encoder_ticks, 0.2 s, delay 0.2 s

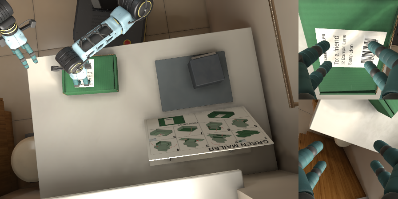R joints 20 52 -42 130 35 -82 10, 432 -184 970, 41 9 -91, 62 71 35, 75, tips 18 -45 131, 19 46 131, -19 46 131, -19 -46 131. L joints 31 0 -42 79 21 -103 52, 462 24 893, -1 0 -100, -99 -17 1, 56, tips 19 37 131, 19 -35 131, -19 -35 131, -19 35 131. Torso joints 810. Base. Camera 685 307 2134, -12 -1 -99, -10 99 0
2276,2644,1568,3522,2445,1113,2160,75,18,-45,131,19,46,131,-19,46,131,-19,-46,131,2403,2054,1573,2950,2290,878,2636,56,19,37,131,19,-35,131,-19,-35,131,-19,35,131,810,0,0,2048

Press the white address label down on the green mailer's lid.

2277,2643,1567,3521,2445,1113,2159,75,18,-45,131,19,46,131,-19,46,131,-19,-46,131,2395,2057,1565,2929,2277,918,2631,58,19,37,131,19,-37,131,-19,-37,131,-19,37,131,810,0,0,2048
